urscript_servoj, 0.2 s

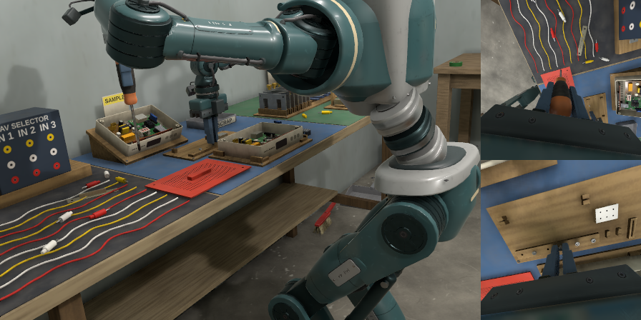R joints 94 3 -107 73 -81 75 -112, 483 37 26, -1 0 -100, 0 -100 0, 8. L joints 116 70 -91 102 -75 112 96, 397 371 254, -2 -1 -100, 87 -49 -1, 29. Torso joints 290. Base. Camera -393 971 376, 61 -73 -31, -78 -62 -8
servoj([1.6359, 0.0483, -1.8760, 1.2748, -1.4061, 1.3085, -1.9479]) # right
rq_move(236) # right
servoj([2.0271, 1.2285, -1.5891, 1.7888, -1.3056, 1.9476, 1.6674]) # left
rq_move(188) # left
set_torso([0.290])
set_base([0.000, 0.000, 0.0000])

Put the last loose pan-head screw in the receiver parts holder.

servoj([1.6268, 0.0457, -1.8805, 1.2683, -1.4104, 1.3020, -1.9505]) # right
rq_move(242) # right
servoj([2.0262, 1.2267, -1.5896, 1.7857, -1.3060, 1.9476, 1.6659]) # left
rq_move(255) # left
set_base([0.000, 0.000, -0.0002])
